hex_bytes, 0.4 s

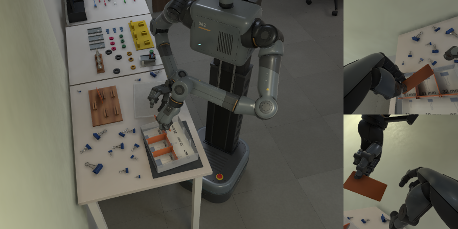R -114 1170 1104, -45 58 -68, -48 -80 -36, 40, tips 17 8 117, 27 85 118, 6 44 75, -13 40 67. L -58 1164 991, 6 98 18, 72 -17 68, 0, tips 17 -39 123, 24 -53 125, 6 -53 125, -13 -42 57. Base. Camera 1383, -2 74 67, 100 3 0

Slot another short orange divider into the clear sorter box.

69D877812BBA88C735942800800800800800800800800800800800800800800800800800800FFF800800800800800800800800800800800800800800800
